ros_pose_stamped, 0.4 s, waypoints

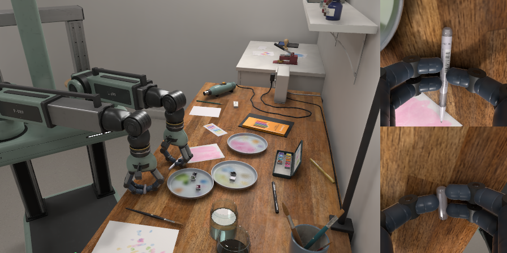R 524 195 -1, 0 0 -100, -42 -91 0, 6, tips 0 -13 129, 12 10 130, -12 10 130. L 438 349 1, 0 0 -100, -85 -53 0, 3, tips 0 11 129, 12 -9 130, -12 -9 130. Camera 1268 -38 639, -78 42 -47, 48 88 -1
right_pose: {position: {x: 0.5237, y: 0.1947, z: -0.0011}, orientation: {x: -0.977, y: 0.213, z: -0.001, w: 0.001}}
right_gripper: {position: 0.0059}
right_thumb: {thumb_x: 0.0000, thumb_y: -0.0134, thumb_z: 0.1290}
right_index: {index_x: 0.0115, index_y: 0.0095, index_z: 0.1300}
right_middle: {middle_x: -0.0115, middle_y: 0.0097, middle_z: 0.1301}
left_pose: {position: {x: 0.4378, y: 0.3489, z: 0.0010}, orientation: {x: 0.876, y: -0.483, z: 0.000, w: 0.001}}
left_gripper: {position: 0.0031}
left_thumb: {thumb_x: 0.0000, thumb_y: 0.0113, thumb_z: 0.1292}
left_index: {index_x: 0.0115, index_y: -0.0089, index_z: 0.1303}
left_middle: {middle_x: -0.0115, middle_y: -0.0089, middle_z: 0.1303}

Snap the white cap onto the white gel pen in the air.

right_pose: {position: {x: 0.5335, y: 0.1987, z: 0.0237}, orientation: {x: -0.981, y: 0.191, z: -0.008, w: 0.026}}
right_gripper: {position: 0.0000}
right_thumb: {thumb_x: 0.0000, thumb_y: 0.0008, thumb_z: 0.1200}
right_index: {index_x: 0.0115, index_y: -0.0027, index_z: 0.1229}
right_middle: {middle_x: -0.0115, middle_y: -0.0016, middle_z: 0.1230}
left_pose: {position: {x: 0.4437, y: 0.3431, z: 0.0246}, orientation: {x: 0.851, y: -0.524, z: 0.008, w: -0.003}}
left_gripper: {position: 0.0000}
left_thumb: {thumb_x: 0.0000, thumb_y: 0.0032, thumb_z: 0.1244}
left_index: {index_x: 0.0115, index_y: -0.0029, index_z: 0.1274}
left_middle: {middle_x: -0.0115, middle_y: -0.0029, middle_z: 0.1274}
